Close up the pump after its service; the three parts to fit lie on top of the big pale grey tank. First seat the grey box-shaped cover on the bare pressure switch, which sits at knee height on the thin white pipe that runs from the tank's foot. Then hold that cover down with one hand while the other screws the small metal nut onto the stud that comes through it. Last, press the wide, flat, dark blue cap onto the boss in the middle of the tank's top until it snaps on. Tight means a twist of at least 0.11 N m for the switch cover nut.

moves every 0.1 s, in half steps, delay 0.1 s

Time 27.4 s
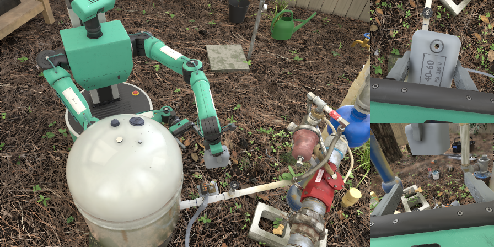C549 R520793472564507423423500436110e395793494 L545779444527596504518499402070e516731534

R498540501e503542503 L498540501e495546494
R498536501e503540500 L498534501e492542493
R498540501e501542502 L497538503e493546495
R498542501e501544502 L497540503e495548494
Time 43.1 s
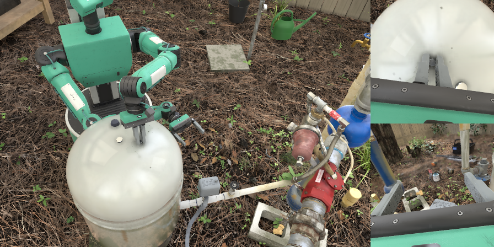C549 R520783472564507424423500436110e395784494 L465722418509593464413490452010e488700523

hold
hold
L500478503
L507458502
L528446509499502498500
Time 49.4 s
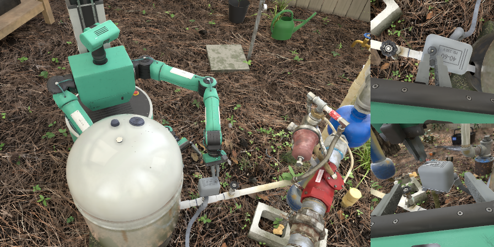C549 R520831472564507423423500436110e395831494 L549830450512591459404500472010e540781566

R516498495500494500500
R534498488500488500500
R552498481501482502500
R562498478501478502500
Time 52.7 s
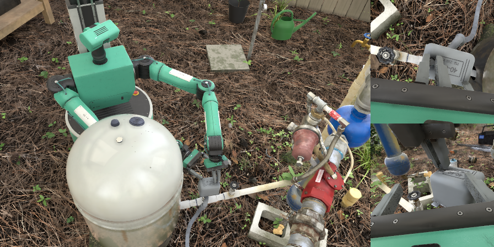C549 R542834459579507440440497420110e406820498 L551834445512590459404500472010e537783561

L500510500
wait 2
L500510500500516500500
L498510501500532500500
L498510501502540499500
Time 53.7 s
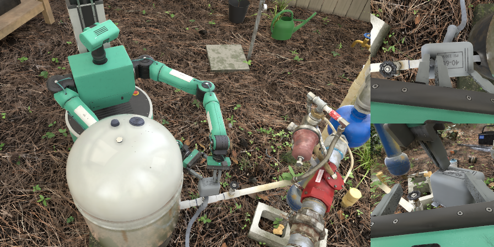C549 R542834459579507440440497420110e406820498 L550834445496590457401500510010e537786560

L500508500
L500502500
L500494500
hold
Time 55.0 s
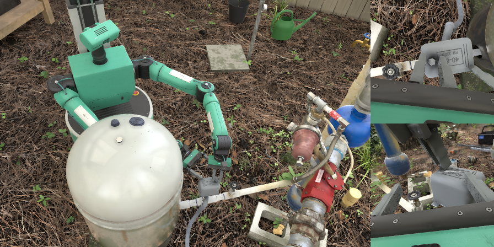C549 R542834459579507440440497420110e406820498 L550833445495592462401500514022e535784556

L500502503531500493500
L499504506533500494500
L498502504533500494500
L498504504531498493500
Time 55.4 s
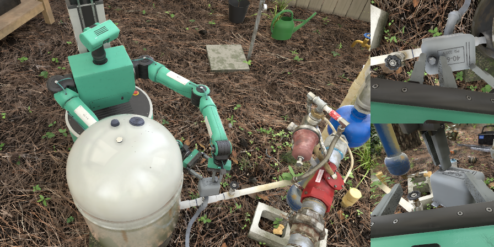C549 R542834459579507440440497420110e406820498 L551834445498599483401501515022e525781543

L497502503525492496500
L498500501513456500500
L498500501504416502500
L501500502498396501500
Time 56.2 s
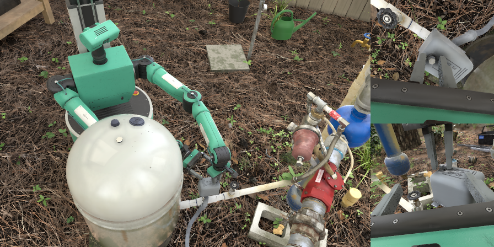C549 R542834459579507440440497420110e406820498 L550834446502600497433499426022e518780535

L498500501498390501500
L498500501498390501500
L500498500497392503500
L498498501498392504500
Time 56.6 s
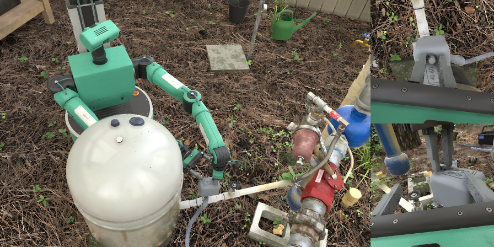C549 R542834459579507440440497420110e406820498 L550835446502600498506498400022e518780535

L498498501500390503500
L498498501500390503500
L498498501498390501500
L498498501498392501500
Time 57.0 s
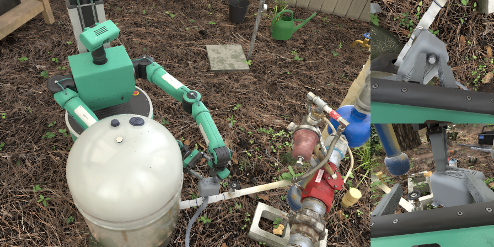C549 R542834459579507440440497420110e406820498 L550834446502600498575497433022e518780535

L498500501500398503500
L498500501500434503500
hold
hold
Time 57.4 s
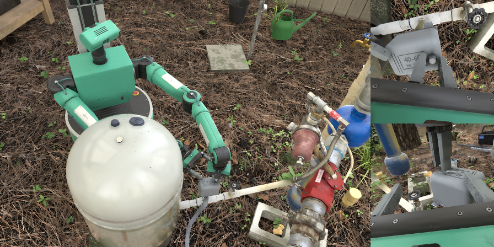C549 R542834459579507440440497420110e406820498 L550835446501600498599498486022e518780535

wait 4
L498500501
hold
hold
hold
L498498501500500500478
hold
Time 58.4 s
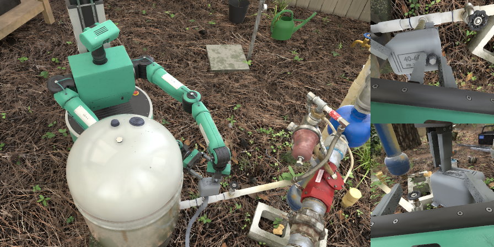C549 R542834459579507440440497420110e406820498 L550835446501600498599498485022e518780535

hold
hold
L498498501499522498500
L498498501500566497500
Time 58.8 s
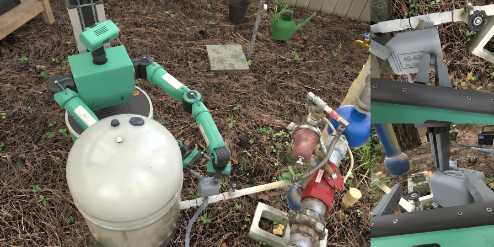C549 R542834459579507440440497420110e406820498 L551835446501600498599498484010e518780535

L498498501500598497500
L498498501502608496500
L498498501502610496500
L498498501502612496500
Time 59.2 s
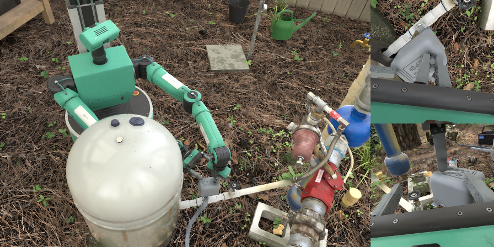C549 R542834459579507440440497420110e406820498 L550835446502600498567497426010e518780535

L500498500500612497500
L500498500500612497500
L500498500502610496500
L500500500502610496500
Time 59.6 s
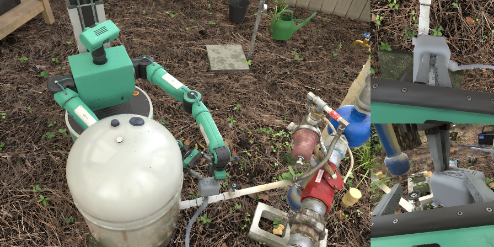C549 R542834459579507440440497420110e406820498 L550835446501600498492498400010e518780535

L499500498500610497500
L499500498500610497500
L499500498500612497500
L499500498500612497500
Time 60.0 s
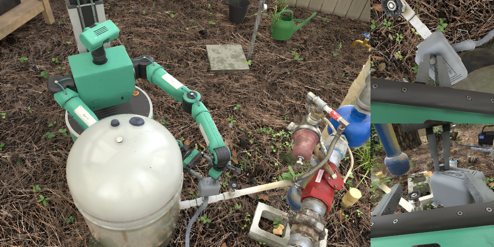C549 R542834459579507440440497420110e406820498 L550835446501600498424500435010e517780535

L499500498500612497500
L499500498500610497500
L499500498500610497500
L499500498500612497500
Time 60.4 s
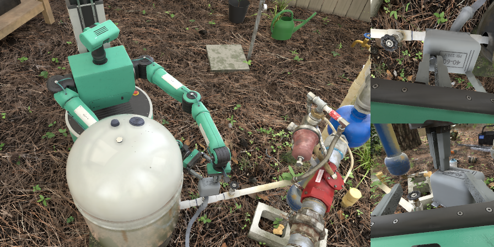C549 R542834459579507440440497420110e406820498 L551835446501600498400502509010e517780535

L499500498500612497500
L499500498500610497500
L497500500500610497500
L497500500500612497500
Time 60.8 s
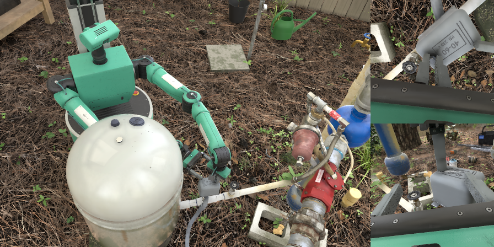C549 R542834459579507440440497420110e406820498 L551835446502600498437502578010e518781535

L497500500500612497500
L497500500500612497500
L497500500502610499500
L497500500502610499500
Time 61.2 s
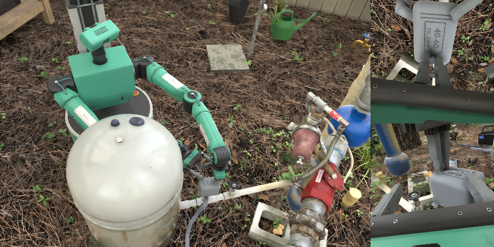C549 R542834459579507440440497420110e406820498 L551835446502600497512502599010e518781535

L497500500500612497500
L497500500500612497500
L497500500500588497500
L497500500502544499500
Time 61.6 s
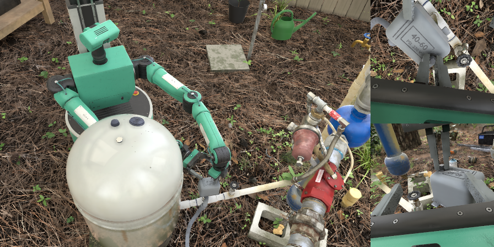C549 R542834459579507440440497420110e406820498 L551835446501600498579500561010e518781535

hold
hold
hold
L497500500500500500512
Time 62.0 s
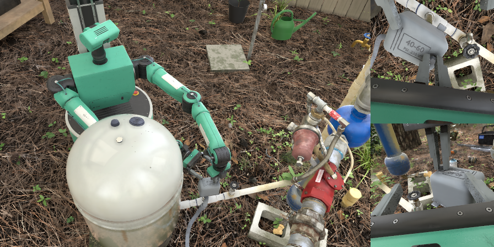C549 R542834459579507440440497420110e406820498 L551835446501600498585500552010e517781535

hold
L498500501
hold
hold
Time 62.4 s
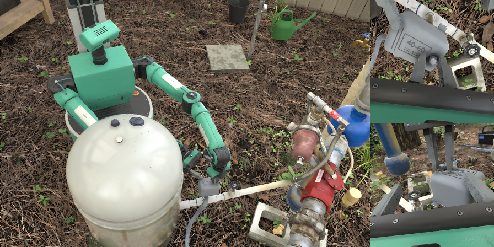C549 R542834459579507440440497420110e406820498 L550835446501600498585500552022e517781534

hold
L498500501500476500500
L498500501498432501500
L498498501498400501500
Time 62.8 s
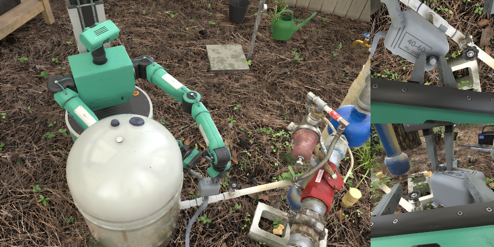C549 R542834459579507440440497420110e406820498 L550835446502600498572500569022e518781535

L500498503498390501500
L498498501498390501500
L498500501497388503500
L498498501498388504500
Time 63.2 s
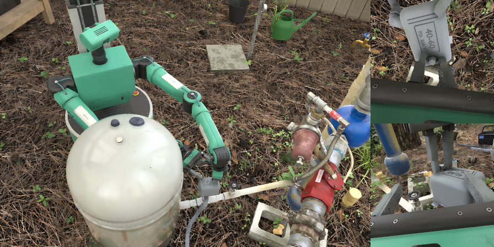C549 R542834459579507440440497420110e406820498 L550835446502600498501502600022e518781535

L500498500498388504500
L500498500498388501500
L498500501498388501500
L498500501498388501500
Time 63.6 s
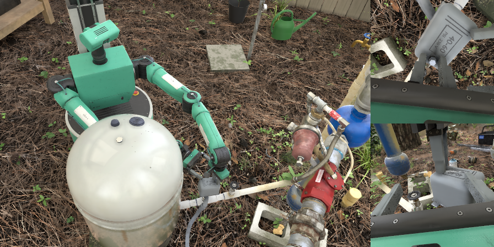C549 R542834459579507440440497420110e406820498 L551835446502600498429503570022e518781535

L498498501498388504500
L498498501498388504500
L498498501498388501500
L498500501498388501500
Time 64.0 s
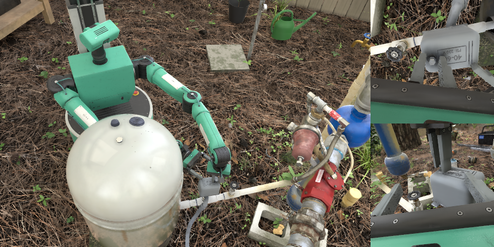C549 R542834459579507440440497420110e406820498 L550835446502600498400501497022e518781535

L498498501498388501500
L498498501498388504500
L498498501498388504500
L498500501500388503500
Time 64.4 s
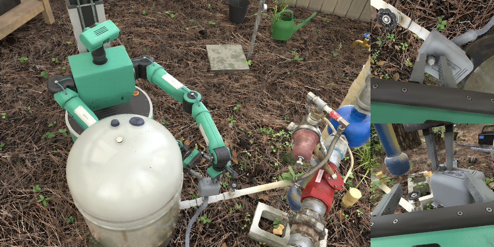C549 R542834459579507440440497420110e406820498 L550835446501600497433499426022e518781535

L498500501498388501500e495494494
L498498501498388501500
L501496502498388501500
L498498501498390504500
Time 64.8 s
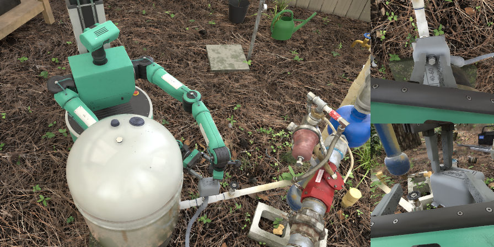C549 R542834459579507440440497420110e406820497 L551835446502600497507497400022e518780535

L498500501498390504500
L498500501500388503500
L497500500500388503500
L498500501498412501500
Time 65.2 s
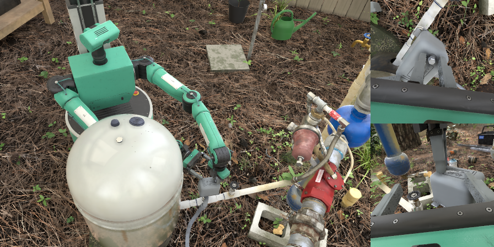C549 R542834459579507440440497420110e406820497 L550835445502600498577497436022e517780534

L500498503498454501500
hold
hold
hold
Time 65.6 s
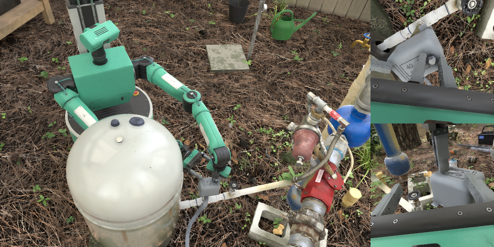C549 R542834459579507440440497420110e406820497 L551835446502600497588497453022e518780535

L498500501500500500478
hold
hold
hold
L498498501502524499500
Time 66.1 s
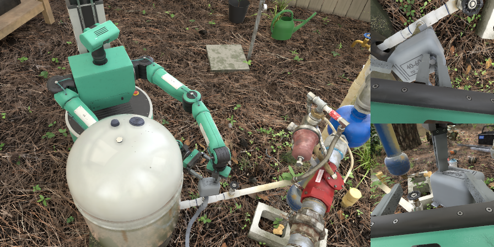C549 R542834459579507440440497420110e406820497 L551835446501600497588498453010e518780535

L498498501502568499500
L498498501500600497500
L498498501500610497500
L500500500502612496500
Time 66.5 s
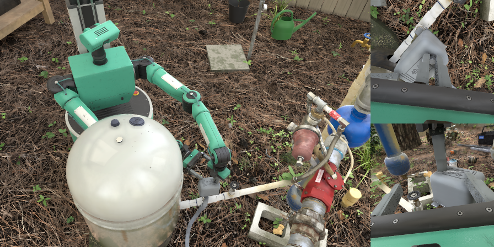C549 R542834459579507440440497420110e406820497 L550835446501600497554497416010e518780535

L500500500502612496500
L500500500499612496500
L500500500499612496500
L500500500500612497500
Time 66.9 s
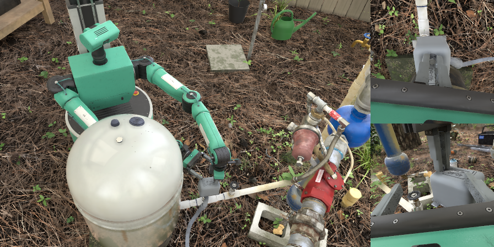C549 R542834459579507440440497420110e406820497 L550835446501600498477498403010e518780535

L499500498502612496500
L499500498500612497500
L499500498500612497500
L499500498500612497500
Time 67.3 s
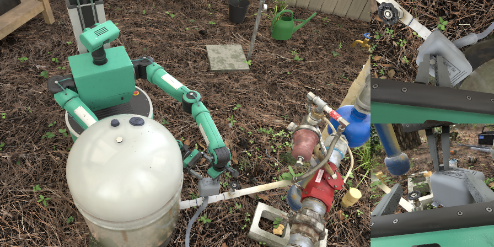C549 R542834459579507440440497420110e406820497 L550835446501600498414500450010e517780535

L499500498499614496500
L499500498500614497500
L499500498500612497500
L499500498500612497500
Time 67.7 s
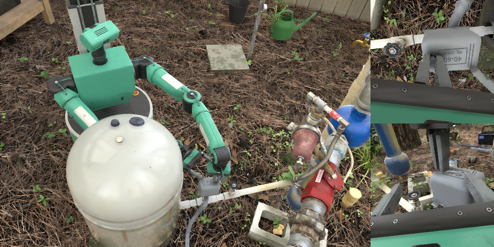C549 R542834459579507440440497420110e406820497 L551835446501600498404502528010e517781535

L499500498500612497500
L497500500500612497500
L497500500500612497500
L497500500500612497500
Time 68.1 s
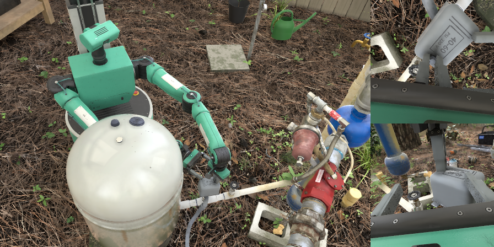C549 R542834459579507440440497420110e406820497 L551835446502600498454503588010e518781535

L497500500500612497500
L497500500500612497500
L497500500502614496500
L497500500502614496500
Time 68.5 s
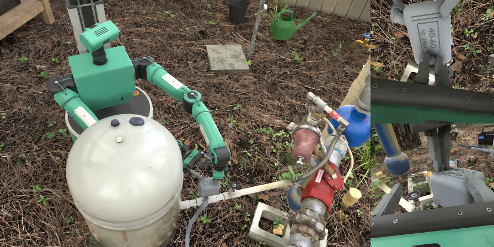C549 R542834459579507440440497420110e406820497 L551835446502600497532502595010e518781535

L497500500503612497500
L497500500502588499500
L497500500500546500500
hold
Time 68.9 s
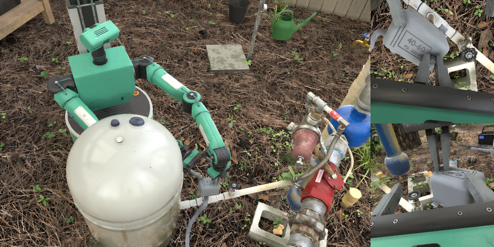C549 R542834459579507440440497420110e406820497 L551835446501600498585500553010e518781535

hold
hold
L497500500500500500512
hold
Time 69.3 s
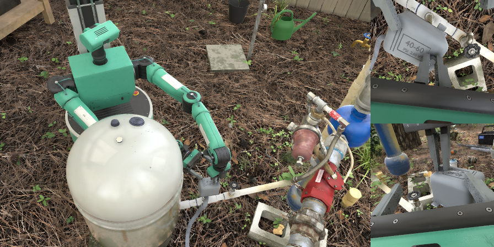C549 R542834459579507440440497420110e406820497 L551835446501600498586500551018e517781535

hold
hold
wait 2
L498498501500476500500
L498498501498432501500
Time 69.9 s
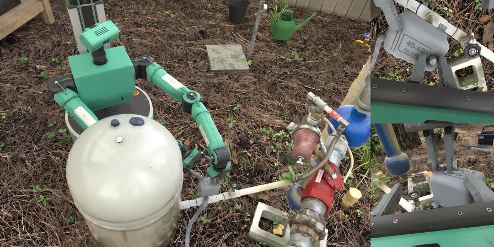C549 R542834459579507440440497420110e406820497 L550836446501600498585500552022e517781534

L498498501498400501500
L500498503498390501500
L498498501500388503500
L501500502498388504500
